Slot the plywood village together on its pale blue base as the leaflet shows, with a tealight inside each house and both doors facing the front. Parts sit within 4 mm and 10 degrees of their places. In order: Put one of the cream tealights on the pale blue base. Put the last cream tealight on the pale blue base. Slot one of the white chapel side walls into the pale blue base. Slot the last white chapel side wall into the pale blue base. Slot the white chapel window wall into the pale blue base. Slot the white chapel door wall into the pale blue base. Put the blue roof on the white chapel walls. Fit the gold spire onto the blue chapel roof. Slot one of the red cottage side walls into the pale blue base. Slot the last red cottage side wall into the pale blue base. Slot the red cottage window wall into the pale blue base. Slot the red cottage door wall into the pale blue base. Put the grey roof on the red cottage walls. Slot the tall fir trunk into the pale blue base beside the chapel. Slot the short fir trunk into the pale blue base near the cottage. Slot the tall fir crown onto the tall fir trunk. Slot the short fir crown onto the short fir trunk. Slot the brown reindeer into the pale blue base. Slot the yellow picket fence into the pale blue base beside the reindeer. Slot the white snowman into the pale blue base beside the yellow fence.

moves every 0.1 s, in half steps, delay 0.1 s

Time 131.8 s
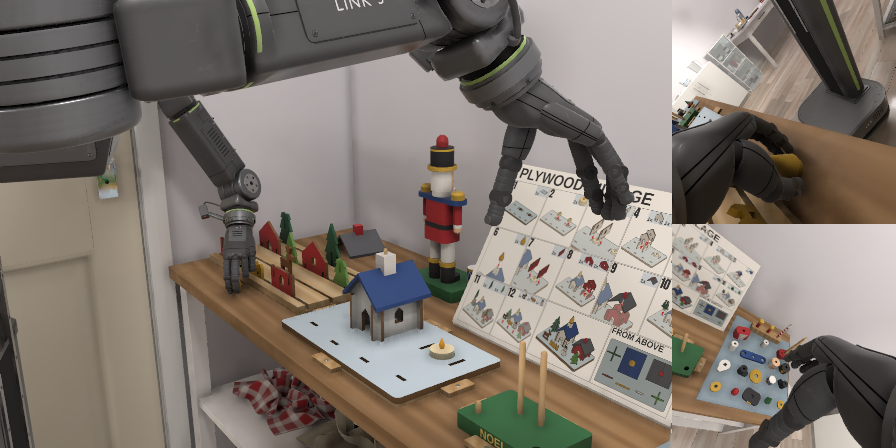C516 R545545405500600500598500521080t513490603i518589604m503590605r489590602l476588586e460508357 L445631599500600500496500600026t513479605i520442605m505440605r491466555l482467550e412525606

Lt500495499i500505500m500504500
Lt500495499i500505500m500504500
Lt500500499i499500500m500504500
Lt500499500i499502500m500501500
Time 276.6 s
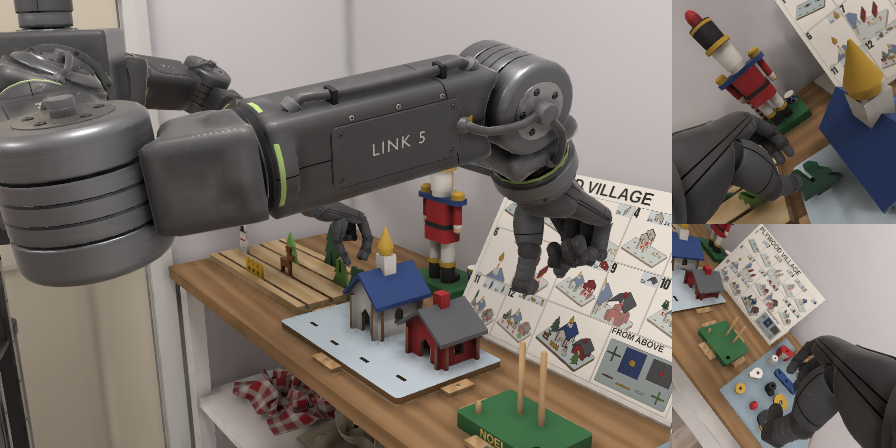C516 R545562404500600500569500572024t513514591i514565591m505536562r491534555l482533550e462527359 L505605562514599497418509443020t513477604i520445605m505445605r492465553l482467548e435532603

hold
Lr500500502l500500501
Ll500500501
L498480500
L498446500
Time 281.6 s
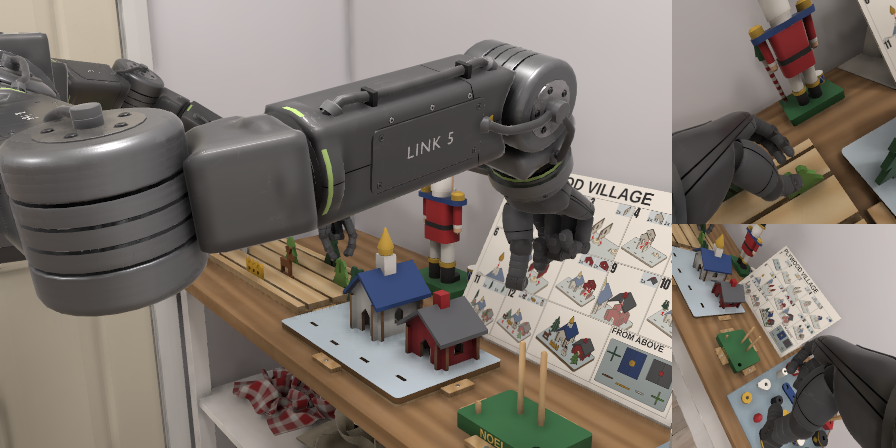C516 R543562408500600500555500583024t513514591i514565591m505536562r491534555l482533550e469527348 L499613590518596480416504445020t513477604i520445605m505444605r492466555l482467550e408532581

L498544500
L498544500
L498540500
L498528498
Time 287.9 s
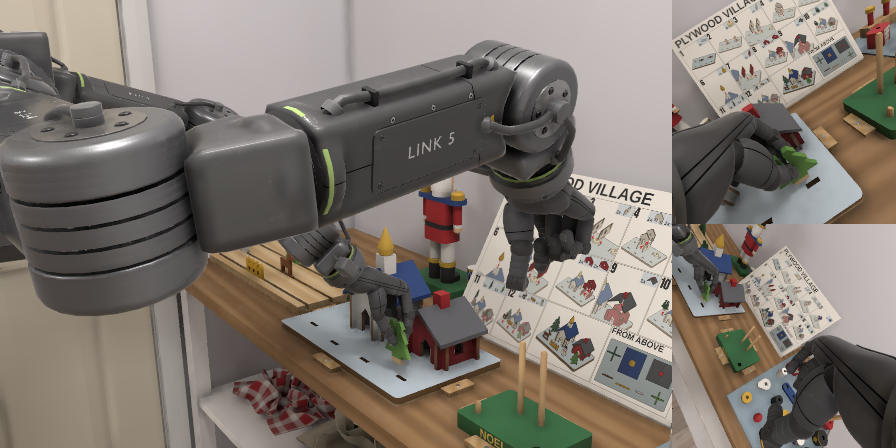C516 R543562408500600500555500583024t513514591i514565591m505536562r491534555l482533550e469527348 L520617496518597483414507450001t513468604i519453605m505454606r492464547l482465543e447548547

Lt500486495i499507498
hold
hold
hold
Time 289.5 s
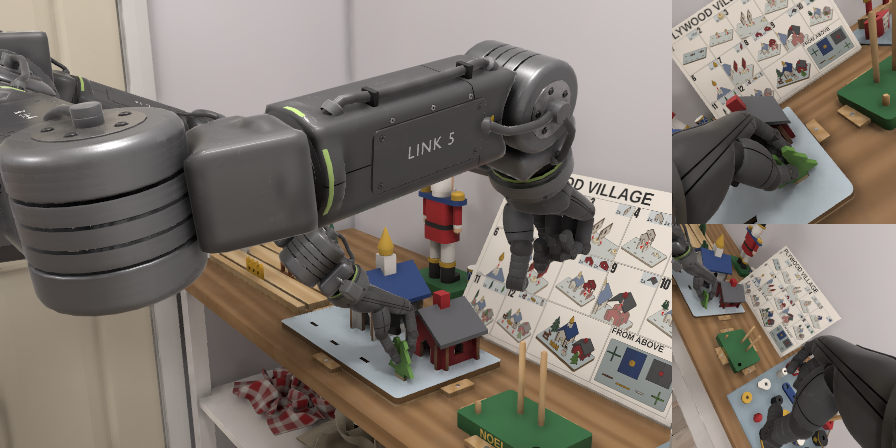C516 R543562408500600500555500583024t513514591i514565591m505536562r491534555l482533550e469527348 L520621495518597486414508449000t513467604i519454605m507455605r492464547l482465543e448551544

L498512500
hold
hold
hold
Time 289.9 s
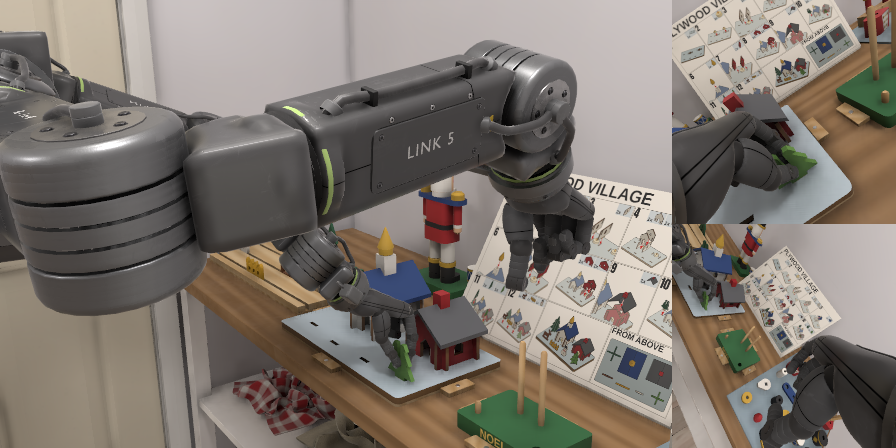C516 R543562408500600500555500583024t513514591i514565591m505536562r491534555l482533550e469527348 L520623495518597486414508449000t513467604i518454605m507455605r492464547l482465543e447552543

Lt501480492i499509497m497510495
L498502502t500493498i500503499m499504499
L498500502t500501500i500499500m501500500
L496496503t500501500m501499500
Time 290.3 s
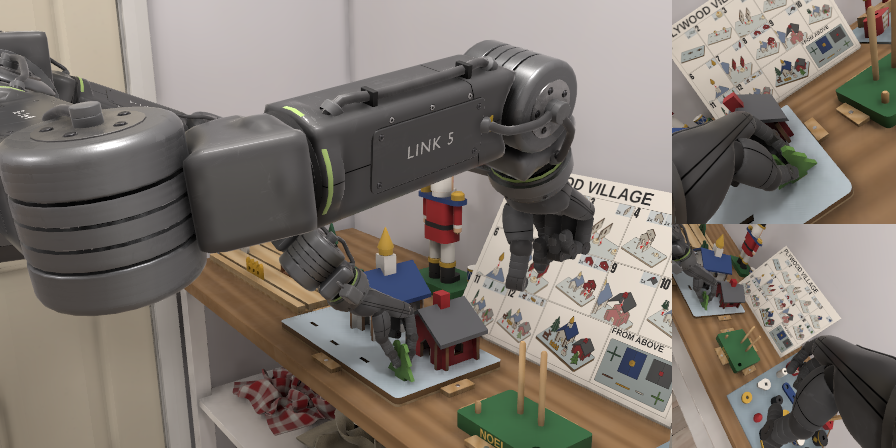C516 R543562408500600500555500583024t513514591i514565591m505536562r491534555l482533550e469527348 L520623495518597486414508449002t513468605i519453605m507454606r492464547l482465543e447552543

L496476501t500502499i500498499m501498499
L498452500t500502499i500498499m500498499e506472511
L498432500t500505500i500494500m501493499r500501501l500501501e508460515
L498430500t500507500i500492501m500492500r500502503l500500502e508458515
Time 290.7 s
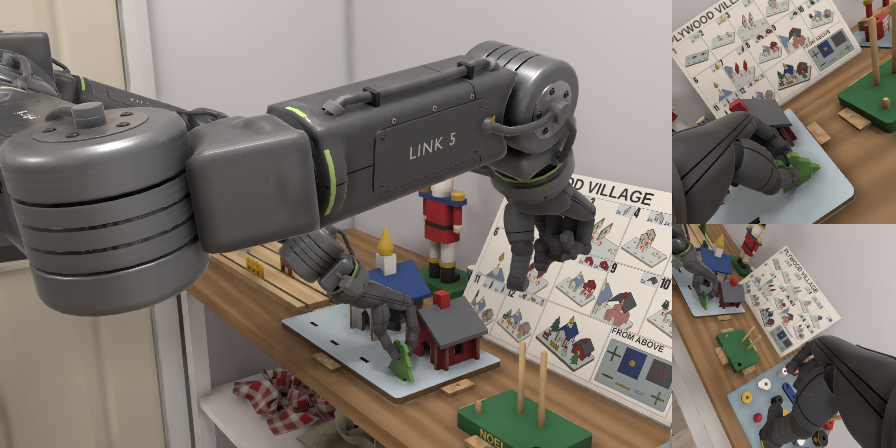C516 R543562408500600500555500583024t513514591i514565591m505536562r491534555l482533550e469527348 L520618495518597486414508449006t513470604i519451604m507452605r492464547l482465543e448550544

L498448500i501494501m499493500r500502505l500501503
Lr500501503l501502505
L496488503m498499500r500500502
Lr500500502l500500502
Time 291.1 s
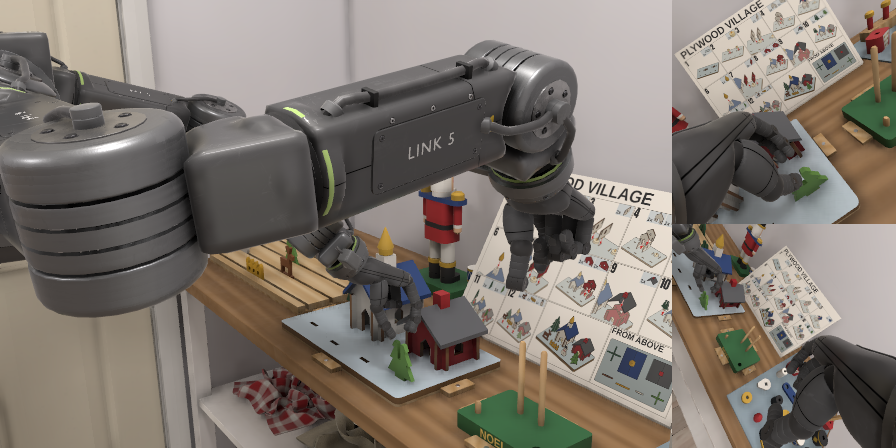C516 R543562408500600500555500583024t513514591i514565591m505536562r491534555l482533550e469527348 L520611495518597486414508449020t513477604i519445605m506444605r492466551l482467548e448545547

Ll500500501
L498498500r500500502l500500501
L497484509r500500502
L494458525l500500501
L490426544502500502500r500500502
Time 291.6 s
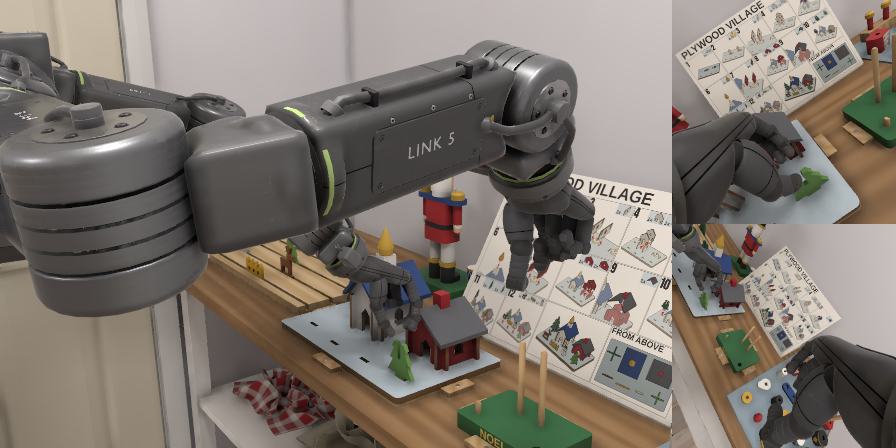C516 R543562408500600500555500583024t513514591i514565591m505536562r491534555l482533550e469527348 L520610495518597486414508449020t513477604i520445605m505444605r492466554l482467549e448544547

L487402559e480434554
L484388569502498502500
L483386577502498502500
L481396590503498504500
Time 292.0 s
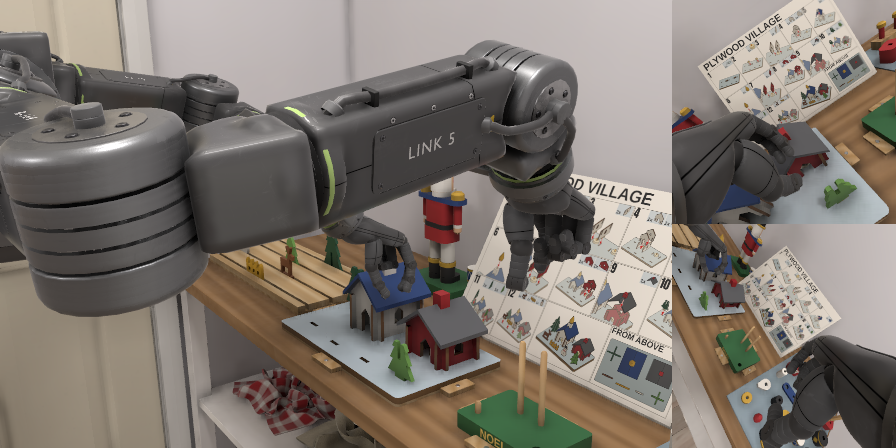C516 R543562408500600500555500583024t513514591i514565591m505536562r491534555l482533550e469527348 L518596503517598487414508449020t513477604i520444605m505444605r492466556l482467550e445535555

L477418605505500505500e440444568
L474442619505500505500e431456567
L473468630505498505500e428472561
L472486636505498505500e424482558
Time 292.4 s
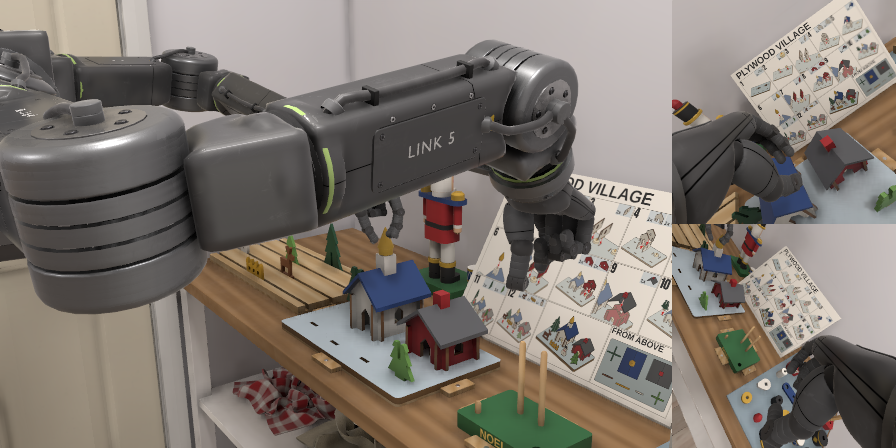C516 R543562408500600500555500583024t513514591i514565591m505536562r491534555l482533550e469526348 L515581520515598489414508449020t513477604i520444605m505444605r492466556l482467550e435526567

L472494638505498505500e425488552
L472498638505498503500e426492546
L470498638505498503500e427494541
L470498638507498503500e432496535
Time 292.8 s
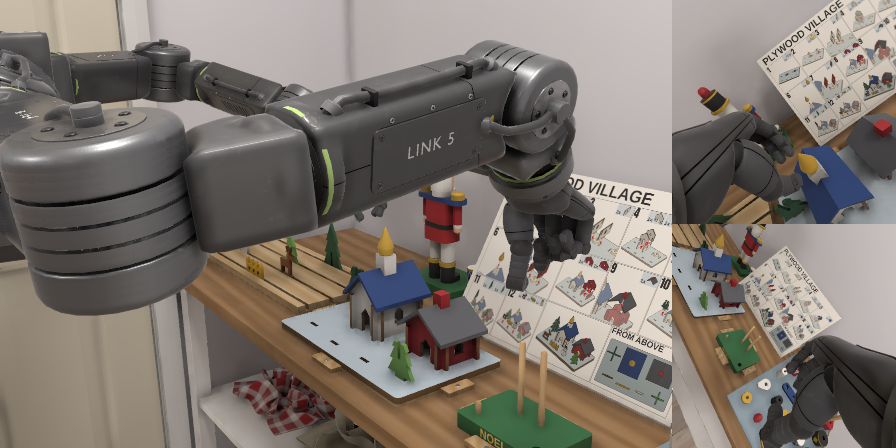C516 R543562408500600500555500583024t513514591i514565591m505536562r491534555l482533550e469527348 L511580542512599492415506448020t513477604i520444605m505444605r492466556l482467550e422523576

L471498640507498505500e437494528
Re502496500 L473500640507498505500e445494523
L472500638505498505500
L472500638505498503500
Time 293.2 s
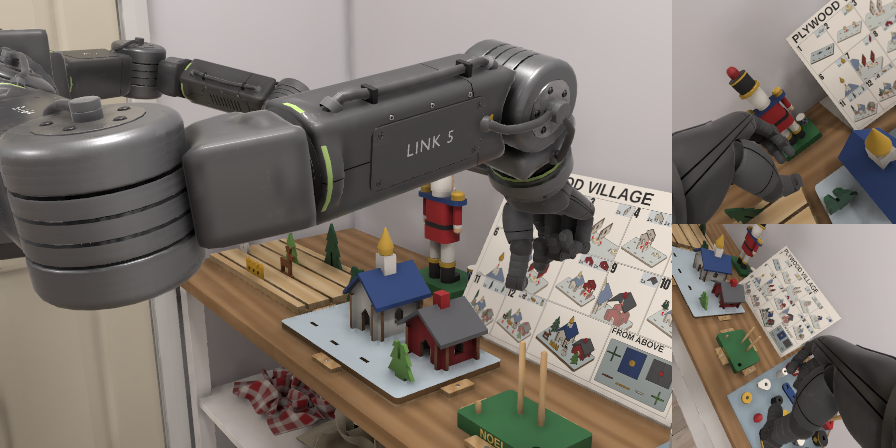C516 R543562408500600500555500583024t513514591i514565591m505536562r491534555l482533550e469526348 L505580569510599495415506447020t513477604i520444605m505444605r492466556l482467550e409522582

L470498638505498503500
L472500636507498503500
L473504631507498505500
L474516623507498505500e494504503
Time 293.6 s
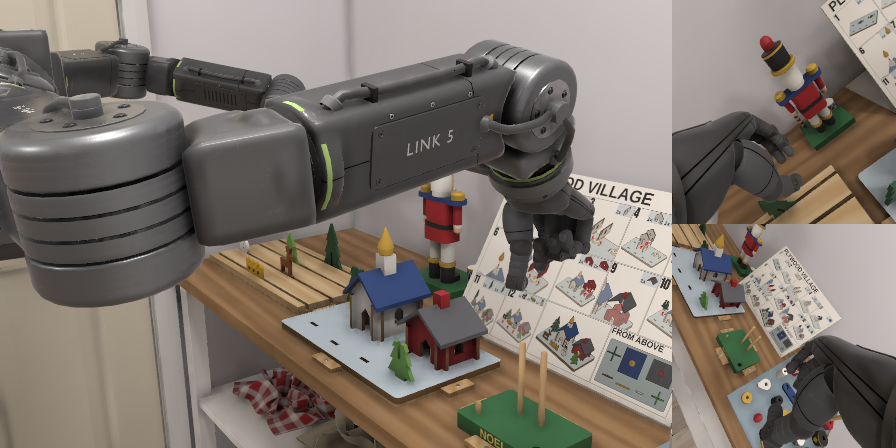C516 R543562408500600500555500583024t513514591i514565591m505536562r491534555l482533550e469526348 L501580591507600498415505447020t513477604i520444605m505444605r492466556l482467550e403523583

L476532609e502510500
L480546592504498501500e512516498
L485558573504498501500
L489562558
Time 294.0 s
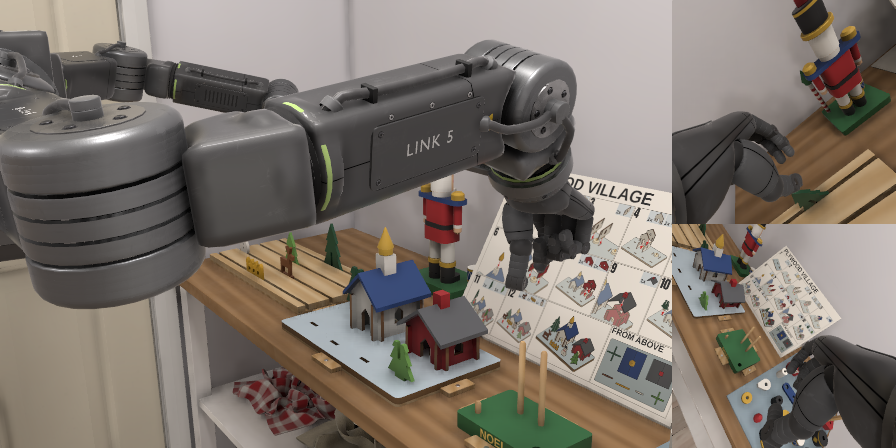C516 R543562408500600500555500583024t513514591i514565591m505536562r491534555l482533550e469526348 L497585608505600500416504446020t513477604i520444605m505444605r492466556l482467550e403524583

L489566548
L488566542
L490564538502500502500
L492550529
